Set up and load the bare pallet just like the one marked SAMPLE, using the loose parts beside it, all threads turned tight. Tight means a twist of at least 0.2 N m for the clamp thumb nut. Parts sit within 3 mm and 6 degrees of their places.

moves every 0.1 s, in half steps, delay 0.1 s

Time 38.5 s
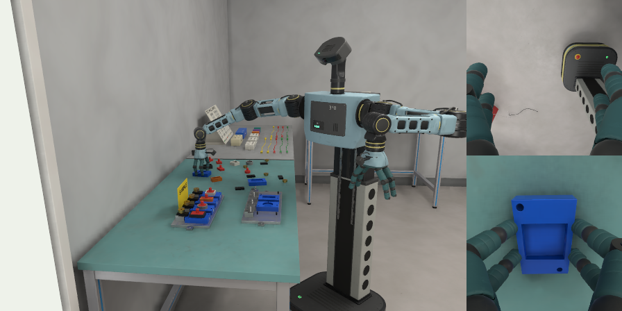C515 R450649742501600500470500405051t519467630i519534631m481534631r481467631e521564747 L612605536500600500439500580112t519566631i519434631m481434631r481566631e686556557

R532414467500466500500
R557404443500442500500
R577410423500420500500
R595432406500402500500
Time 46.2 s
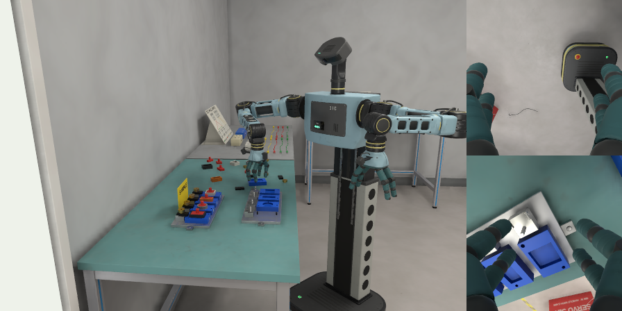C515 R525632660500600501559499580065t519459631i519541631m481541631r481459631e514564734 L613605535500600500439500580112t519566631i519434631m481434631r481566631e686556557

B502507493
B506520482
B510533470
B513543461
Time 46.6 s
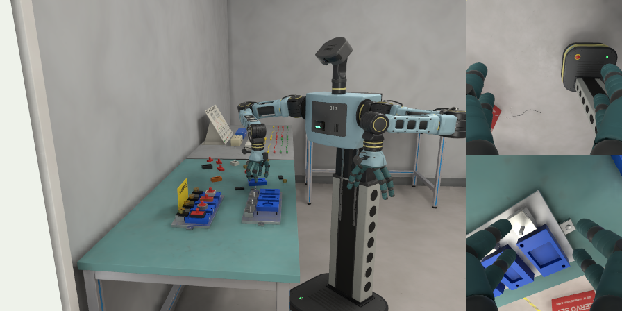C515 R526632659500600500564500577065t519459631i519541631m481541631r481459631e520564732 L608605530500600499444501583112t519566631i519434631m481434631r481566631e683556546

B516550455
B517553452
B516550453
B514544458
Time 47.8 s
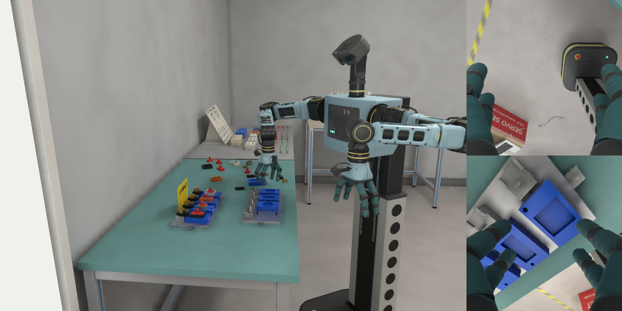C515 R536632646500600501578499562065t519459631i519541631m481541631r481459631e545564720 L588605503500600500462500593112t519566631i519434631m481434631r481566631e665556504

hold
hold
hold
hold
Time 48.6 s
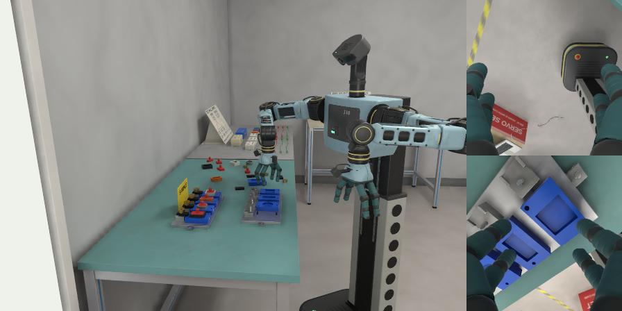C515 R536632646500600501579499561065t519459631i519541631m481541631r481459631e545564721 L588605503500600500462500593112t519566631i519434631m481434631r481566631e665556504

R492498543500548500500
R488498565500572500500
R484498585500596500500
R482500598500612500500
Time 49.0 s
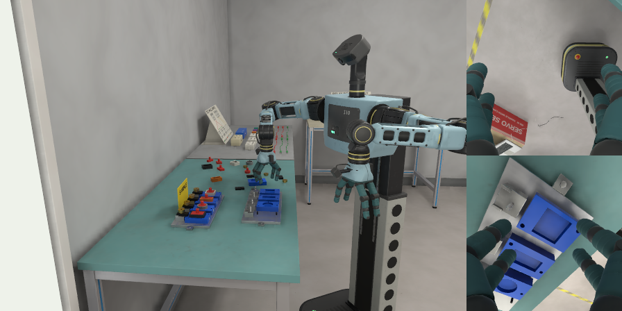C515 R534632653500600501593499538065t519459631i519541631m481541631r481459631e548564725 L588605503500600500462500593112t519566631i519434631m481434631r481566631e665556504

R480502606500622500500
R478504610500626500500
R477508612502626502500
R477512612502628500500
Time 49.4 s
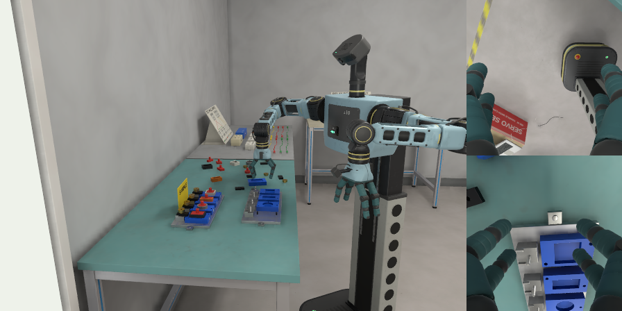C515 R531633669501600500596499472065t519459631i519541631m481541631r481459631e561560736 L588605503500600500462500593112t519566631i519434631m481434631r481566631e665556504

R479518612502628500500
R480520610500626500500
R481520604502618500500
R483520592502606500500e546492517 Le500500500
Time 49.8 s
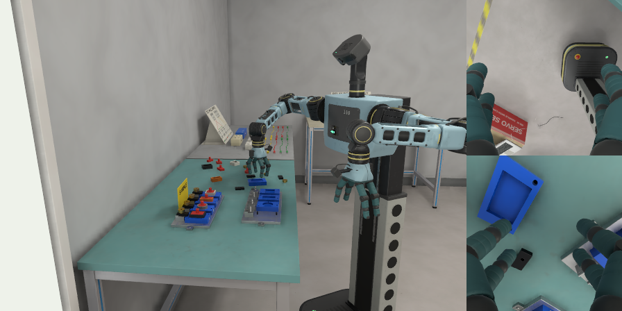C515 R526636689501600499548499412065t519459631i519541631m481541631r481459631e574555743 L588605503500600500462500593112t519566631i519434631m481434631r481566631e665556504

R487516571502582500500
R491512549502556502500
R497506528502532502500
R499502514
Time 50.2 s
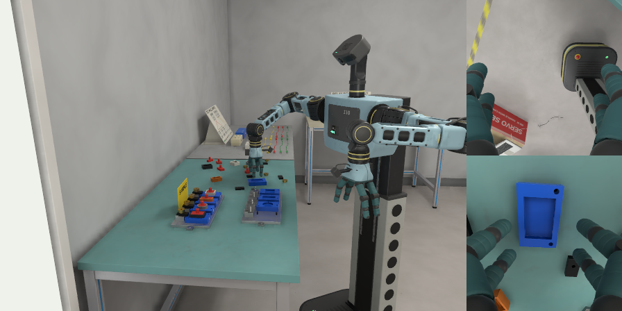C515 R524638698500600500513500401065t519459631i519541631m481541631r481459631e578555744 L588605503500600500462500593112t519566631i519434631m481434631r481566631e665556504

R501500506500506500500
hold
hold
hold
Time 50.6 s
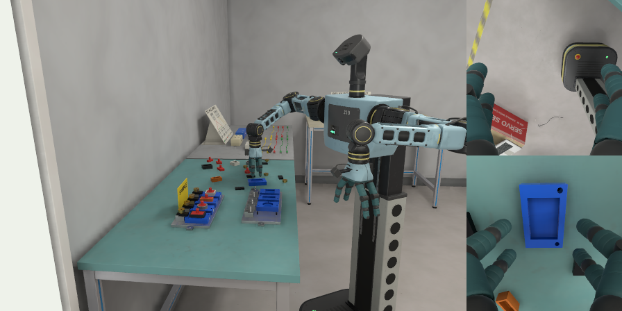C515 R524638699500600500509500400065t519459631i519541631m481541631r481459631e579555744 L588605503500600500462500593112t519566631i519434631m481434631r481566631e665556504

R496518499
R492538501
R490552500500500502500
R492554501
R496544501
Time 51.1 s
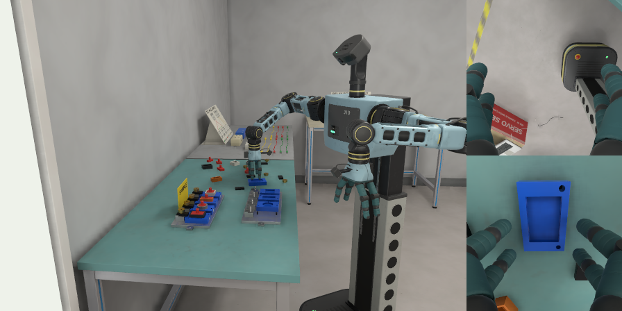C515 R523644699500600500509500400065t519459631i519541631m481541631r481459631e575556743 L588605503500600500462500593112t519566631i519434631m481434631r481566631e665556504

R498532500
hold
R502508500
hold
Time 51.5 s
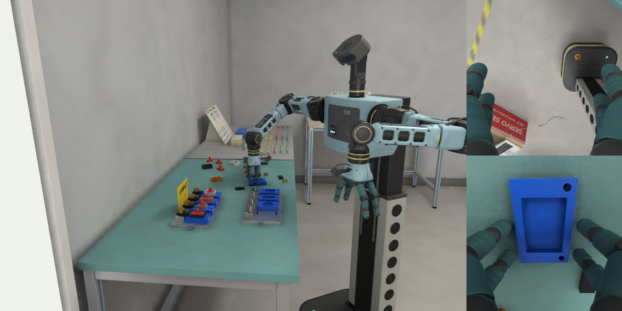C515 R522649699500600500509500400065t519459631i519541631m481541631r481459631e573557742 L588605503500600500462500593112t519566631i519434631m481434631r481566631e665556504

Rt500506500i500494500m500494500r500507500
Rt500503500i500496500m500496500r500504500
Rt500511499i500482498m500482498r500518498
Rt500505500i500495500m500495500r500505500
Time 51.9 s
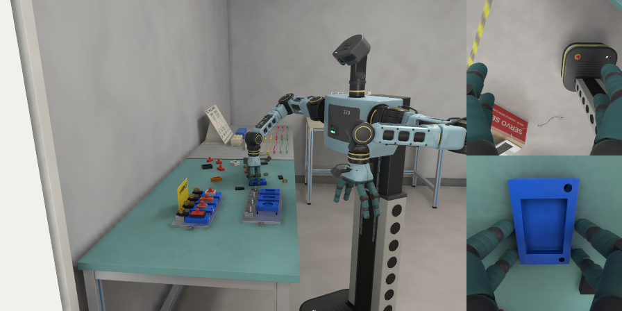C515 R522650699500600500509500400059t519463631i519538631m481538631r481463631e573557742 L588605503500600500462500593112t519566631i519434631m481434631r481566631e665556504

Rt500501500i500499500m500498500r500502500
Rt500511498i500483497m500483497r500518497
Rt500522494i500467490m500467490r500534490
Rt500528492i500458484m500458484r500542484
hold
Ri500458484m500458484
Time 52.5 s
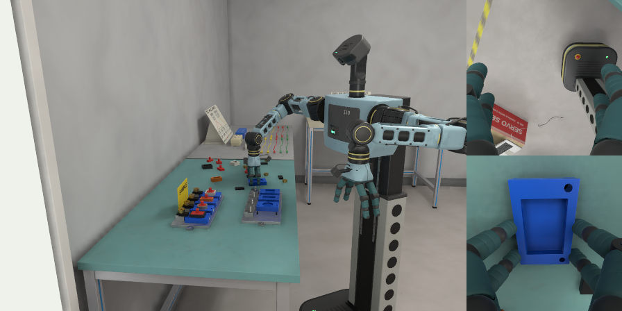C515 R522650699499600500509500400051t519467630i519534631m481534631r481467631e573557742 L588605503500600500462500593112t519566631i519434631m481434631r481566631e665556504

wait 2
R502484498500498500500
R503466492500494500500
R505434472500480500500
R508408447500460500500
R510402410500432500500
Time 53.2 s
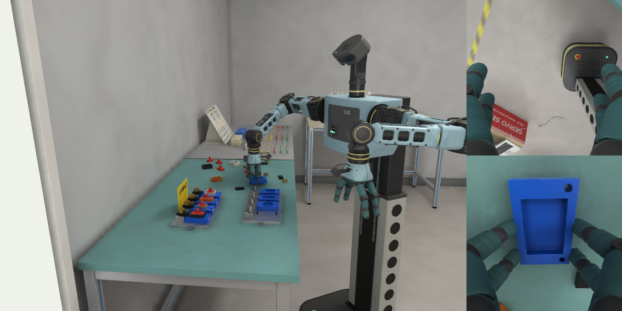C515 R522645698499600500513500401051t519467630i519534631m481534631r481467631e575556743 L588605503500600500462500593112t519566631i519434631m481434631r481566631e665556504

R512412380502408500500
R514440356502390498500
R517466344502380498500
R518486337500376500500e382526423
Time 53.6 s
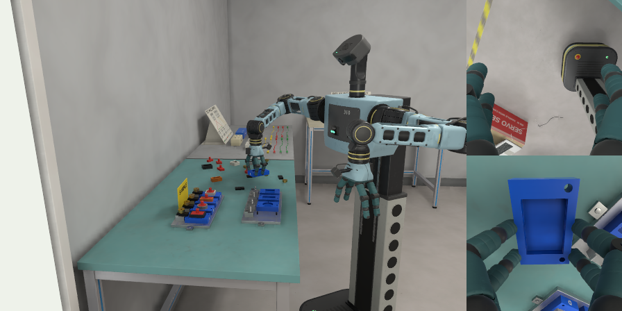C515 R524631678499600500561501420051t519467630i519534631m481534631r481467631e564559738 L588605503500600500462500593112t519566631i519434631m481434631r481566631e664556504

R520494335500374500500e380528403
R520496335500374500500e384526389
R520496335498374500500e393524375
R518498335498374500500e405522365
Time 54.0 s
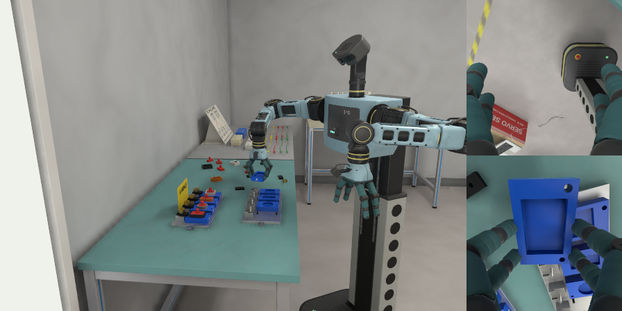C515 R527630651500600501598501478051t519467630i519534631m481534631r481467631e545563721 L588605503500600500462500593112t519566631i519434631m481434631r481566631e665556504

R518498335498372500500e417516353
R518500335498372500500e431512343
R520500335498374500500
R520500335498374502500
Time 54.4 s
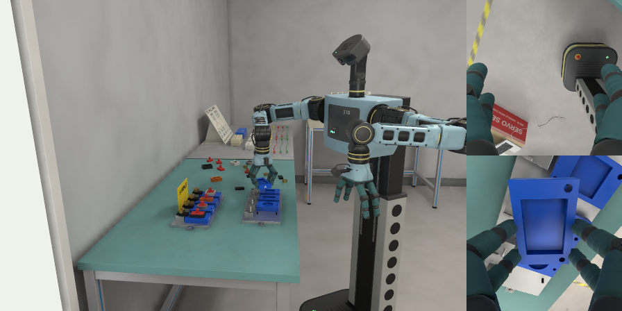C515 R529630624500600501588499547051t519467630i519534631m481534631r481467631e533566697 L588605503500600500462500593112t519566631i519434631m481434631r481566631e665556504

R520498337498376502500
R517502353498388502500
R515512373498404502500
R511536408496430501500
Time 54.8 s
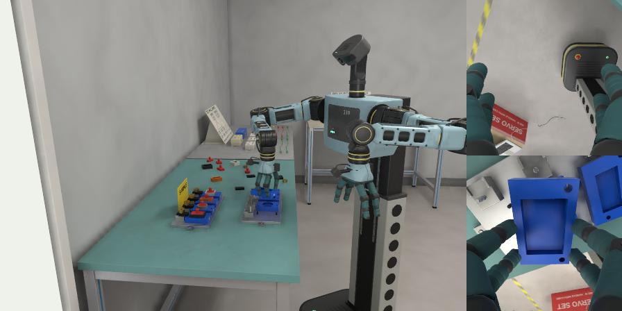C515 R532630599500600502540499592051t519467630i519534631m481534631r481467631e531567672 L588606502500600500462500593112t519566631i519434631m481434631r481566631e665556504

R507560442496454499500
R503566470496474499500
R500558490498488502500e508518479
R500538498e504508489
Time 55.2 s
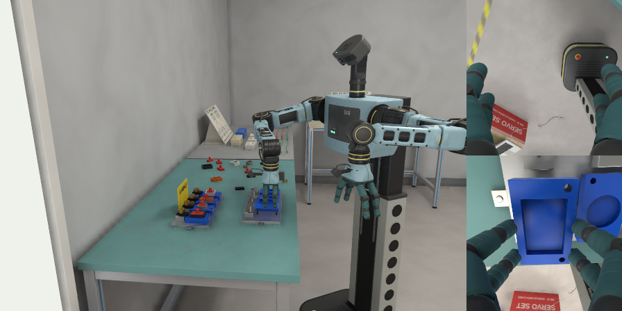C515 R534638589500600501514499599051t519467630i519534631m481534631r481467631e533571664 L588605503500600500462500593112t519566631i519434631m481434631r481566631e665556504

Re502506498
hold
hold
R499500504
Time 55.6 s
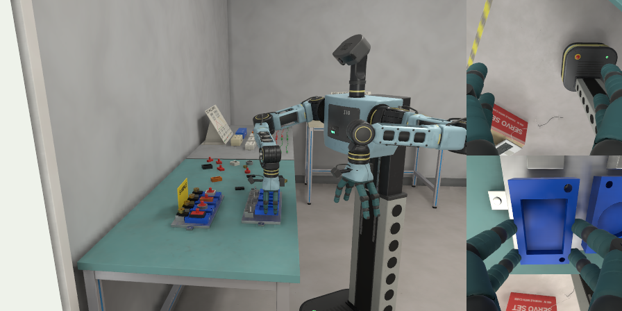C515 R534642588500600500513500599051t519467630i519534631m481534631r481467631e533571664 L588605503500600500462500593112t519566631i519434631m481434631r481566631e665556504

hold
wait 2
R502504502
R502508502500502498500
R502512502
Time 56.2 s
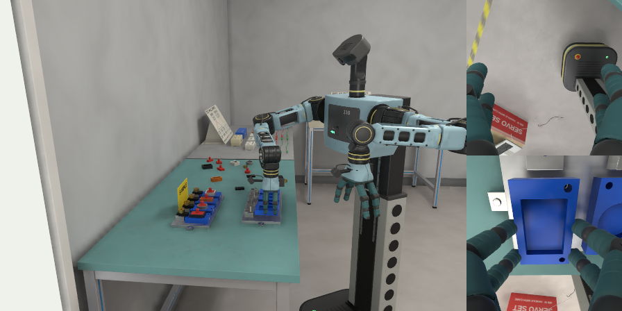C515 R533642589499600500514500599051t519467630i519534631m481534631r481467631e533572664 L588605503500600500462500593112t519566631i519434631m481434631r481566631e665556504

R502512502
R502512502
R502514502
R502516502
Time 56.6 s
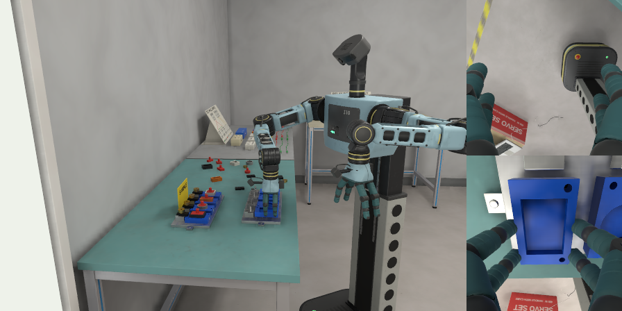C515 R533645589500600501514499599051t519467630i519534631m481534631r481467631e534573663 L588605503500600500462500593112t519566631i519434631m481434631r481566631e665556504

R502516502
hold
hold
hold
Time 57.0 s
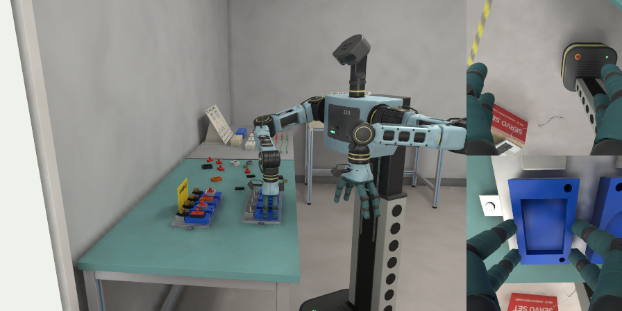C515 R533647589500600500514499599051t519467630i519534631m481534631r481467631e534574663 L588605503500600500462500593112t519566631i519434631m481434631r481566631e665556504

Rt500513498i500477495m500477495r500522495
Rt500501500i500501500m500501500r500501500
R502502502t500498500i500502500m500502500r500498500
Rt500496500i500504500m500504500r500496500
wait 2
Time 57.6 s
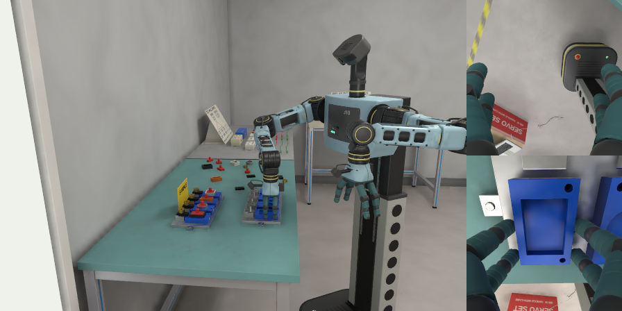C515 R533647588500600500514499599058t519463630i519538631m481538631r481464631e534574663 L588606502500600500462500593112t519566631i519434631m481434631r481566631e665556504

Rr500498500
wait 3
R499486504500502500500
R499468506500506500500
R497436514500520500500t500499500
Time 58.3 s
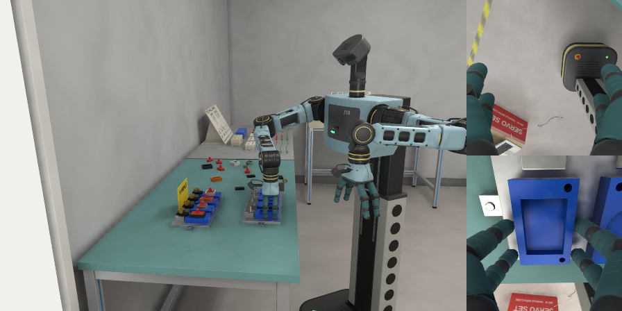C515 R533646589500600500515500599060t519462630i519539631m481539631r481462631e534574663 L588605502500600500462500593112t519566631i519434631m481434631r481566631e665556504

R496410524500538500500t500506500i500494500m500494500r500506500
R491404537500564500500t500512500i500488500m500488500r500512500e485458540
R487416550500588500500i500488500m500488500r500512500e486464552
R483442560500608500500t500503500i500494499m500494499r500506499e490476555
